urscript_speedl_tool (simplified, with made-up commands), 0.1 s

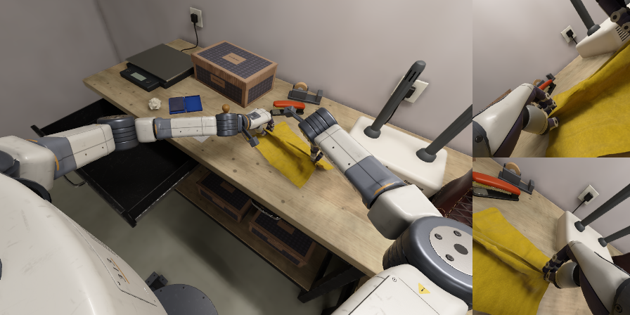R 276 539 457, 0 100 -1, 78 1 62, 0, tips 15 39 126, 25 49 125, 6 50 126, -10 43 56, -22 42 51. L 141 587 627, 39 87 31, -68 50 -54, 5, tips 15 -34 125, 24 -56 125, 7 -53 126, -10 -40 66, -22 -39 59. Base. Camera 1510, 2 77 64, 100 -3 0

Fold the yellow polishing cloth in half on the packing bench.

right: speedl(in_tool([0.000, 0.000, 0.000, 0.00, 0.00, 0.00]), a=5)
right: rq_move(255)
right: set_thumb([0.000, 0.000, 0.000])
right: set_index([0.000, 0.000, 0.000])
right: set_middle([0.000, 0.000, 0.000])
right: set_ring([0.000, 0.000, 0.000])
right: set_little([0.000, 0.000, 0.000])
left: speedl(in_tool([0.003, 0.003, 0.000, 0.00, 0.00, 0.00]), a=5)
left: rq_move(255)
left: set_thumb([0.000, -0.024, -0.004])
left: set_index([0.000, 0.015, 0.000])
left: set_middle([0.002, 0.017, 0.001])
left: set_ring([0.000, 0.000, 0.000])
left: set_little([0.000, 0.000, 0.000])
set_base([0.000, 0.000, 0.00])
